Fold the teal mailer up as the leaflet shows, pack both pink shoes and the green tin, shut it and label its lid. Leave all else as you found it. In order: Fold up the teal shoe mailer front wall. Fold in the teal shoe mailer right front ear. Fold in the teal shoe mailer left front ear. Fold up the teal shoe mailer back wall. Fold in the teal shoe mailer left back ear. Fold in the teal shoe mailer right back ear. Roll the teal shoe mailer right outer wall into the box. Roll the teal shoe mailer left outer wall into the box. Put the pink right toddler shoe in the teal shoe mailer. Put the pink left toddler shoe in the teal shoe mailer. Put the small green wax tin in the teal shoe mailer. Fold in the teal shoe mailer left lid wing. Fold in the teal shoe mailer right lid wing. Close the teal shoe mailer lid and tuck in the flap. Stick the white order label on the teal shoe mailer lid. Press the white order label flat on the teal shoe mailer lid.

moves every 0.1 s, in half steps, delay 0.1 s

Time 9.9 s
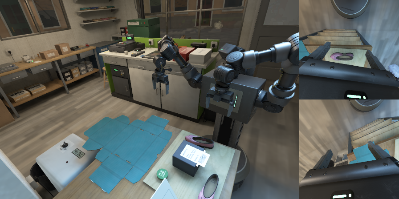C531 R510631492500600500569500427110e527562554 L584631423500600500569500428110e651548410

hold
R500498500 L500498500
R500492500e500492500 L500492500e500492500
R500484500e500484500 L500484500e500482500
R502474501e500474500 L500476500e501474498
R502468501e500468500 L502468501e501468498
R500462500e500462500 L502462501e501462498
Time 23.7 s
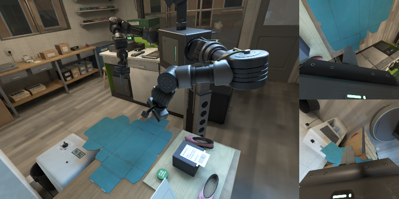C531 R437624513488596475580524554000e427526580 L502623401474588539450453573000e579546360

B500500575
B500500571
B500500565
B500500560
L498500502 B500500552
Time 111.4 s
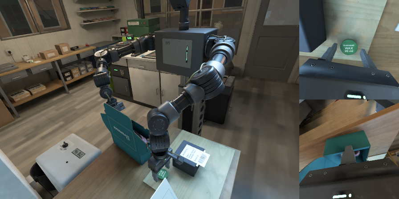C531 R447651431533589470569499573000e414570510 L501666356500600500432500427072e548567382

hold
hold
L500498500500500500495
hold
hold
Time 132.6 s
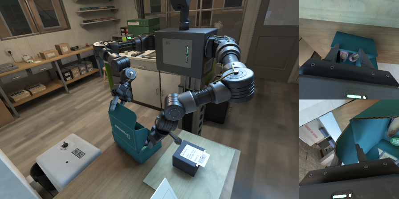C531 R449607403473550418540584538053e419554501 L494651389470591530428500430060e573566372

R511466536
R515460541
R512452526
R505444504e511442495
R497446473
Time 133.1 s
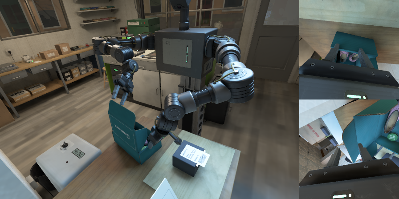C531 R452596411473550417540584537055e418546502 L494651389470591530428500430060e573566372

R490448449
R489462450
R491474465
R495486482
hold
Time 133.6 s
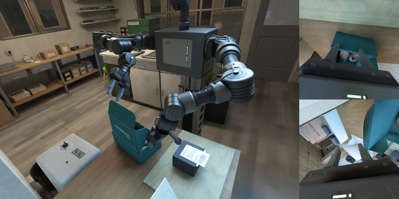C531 R451585401473550418540584538055e422538498 L494651389470591530428500430060e573566372

hold
hold
R489516491500498500500
R485530484
R488534489502498499500
R500530500502498499504
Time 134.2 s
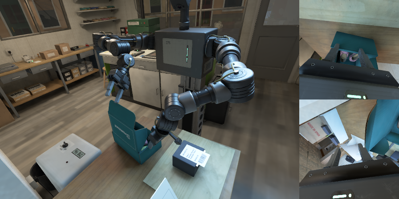C531 R449589399474550418539583538055e421542499 L494651389470591530428500430060e573566372

R513532513
R523538521503500498500e502514496
R524546522509500492500e504508495
R522550522516500485500
R517548518522500478500
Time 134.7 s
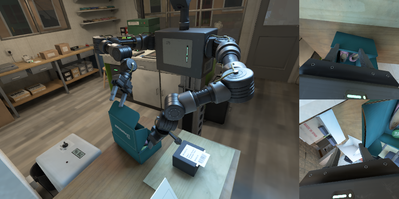C531 R453596403476553419542581541058e421545498 L494651389470591530428500430060e572566372

R512550511527500475500
R506554506529500471500
R503552505529500471500
R503550505527500472500
R506550506528500474495
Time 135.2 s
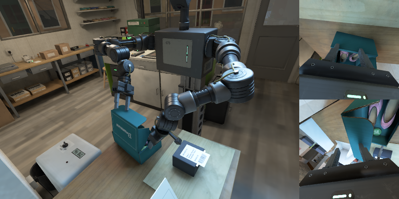C531 R457609407493576435560555558058e421548497 L494651389470591530428500430060e573566372

R508546509527500475500
R510542512522500478487e504510492
R515542516516500487500e502514496
R518538520507500496495e501516497
R519536521501500502500e498520501
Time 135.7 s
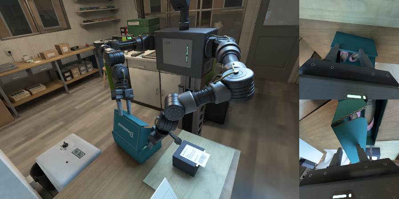C531 R461619410508586450567533566038e422552496 L494651389470591530428500430060e573566372

R519536521496500505500
R519540521494500509500
R519544521491500511503
R520548520487500513500
R519550518485500514504
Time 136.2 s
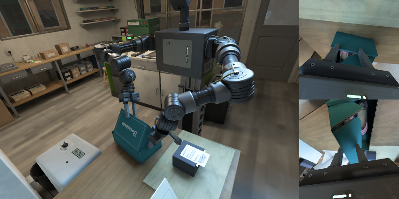C531 R466628416502583444565541564039e421560497 L494651389470591530428500430060e573566372

R515552516485500514500
R512552514485500514500
R508546509489500512500
R503540505492500510506
R501534502498500504500
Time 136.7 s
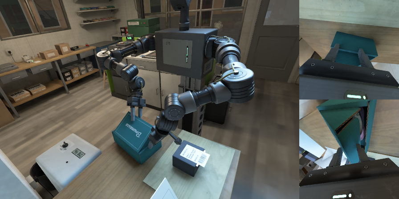C531 R471639421492575435559556558050e422572497 L494651389470591530428500430060e573566372

R500524500507500496503
R499514498516500485500e500490500
R500506500523500477500e499478498
R502504503527500472500
R507506507529500471506
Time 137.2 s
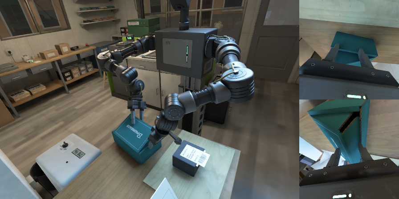C531 R471643421499581441563546563055e422571497 L494651389470591530428500430060e572566372

R511508509529500471500
R512510511527500472500
R512516511527500475500
R511518509523500477500
R507518507517500482500
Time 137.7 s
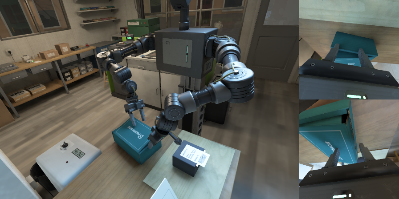C531 R474645424523591465571509570061e423570496 L494651389470591530428500430060e573566372

R503518505511500488500
R501518502
R500516500e502500496
Re501494497
hold
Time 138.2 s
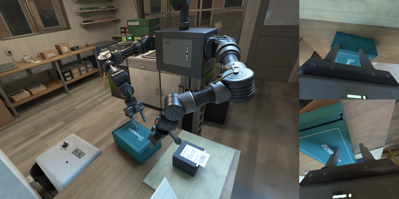C531 R475649425529591471571500570061e423571495 L494651389470591530428500430060e573566372

hold
hold
R499488498 L501492502
R495472496501500502460 L503472501500502500466
R476464489501500504460 L515454490498508508500
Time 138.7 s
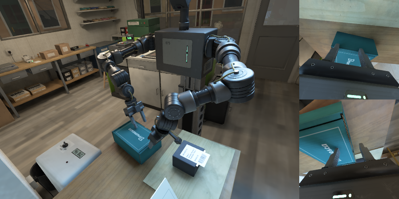C531 R475647425529592472571499570061e423569495 L494648389470591530428500431060e573564372

R454464480498500508460 L533450481494516516500
R432476470499500513500 L546466472494520523500e579478486
R419488465498502516460 L550486467493524526500e584496490
R416496464498502516469 L553498465493526529500e589506494
R423498467498500516500 L552498466493526529500
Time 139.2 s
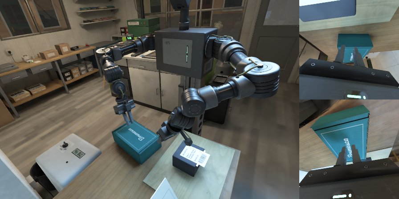C531 R457641417518594470571508570002e423562494 L506641382458585532418480446026e593561369

R443498475498500511500 L553496468492526527500
R464496485498502508500 L551496469492526527500
R482500495 L551496469493524529500
L553496468493524529500
L553496468492524527500
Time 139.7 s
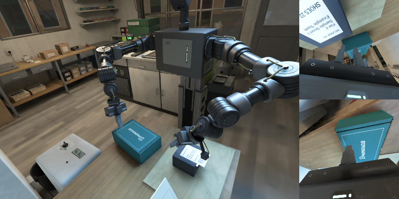C531 R448641414513594470571513569000e425560492 L518640374446576536416457466026e609562370

L554496469492526527500
L554496469493526526500
L552496470494524528500
L554496469493524529500
L554498469492526527500
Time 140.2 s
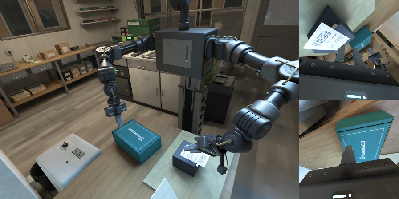C531 R448641413512594470571513569000e425560492 L535639365437562546427432491026e623564373

L554496469492526527500
L552494470492524527500
L554496469492524527500
L554496469492526527500
L549500473492526527500
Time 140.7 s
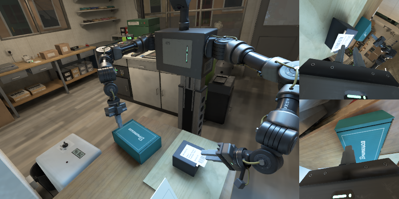C531 R448641414512594470571513569000e425560492 L550638356434550557447416512026e621564373

L544504476493526529500
L532514484493524526500
L519522492494522523500
L509522499496518519500
L504518502496512512500
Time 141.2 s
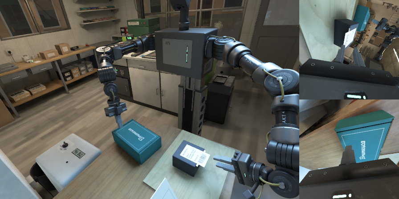C531 R448641413512594470571513569000e425560492 L557642352437539568472408526026e611572371

L501510502497506507500
hold
hold
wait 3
R501498502
hold
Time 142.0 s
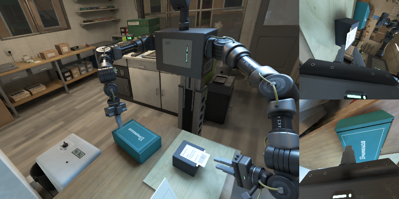C531 R448641414512594470571513569000e425560492 L557643352438538569475407528026e610574371

hold
hold
L496508508505498504500
L488518515510496508500
L483526521512496511500
L479528523513496513500
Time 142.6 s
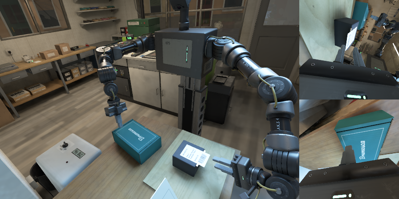C531 R448641414512594470571513569000e425560492 L556645354436532569478405523026e609580373

L477520527
L477510527503498505500
L476502525
L481502522
L487500513
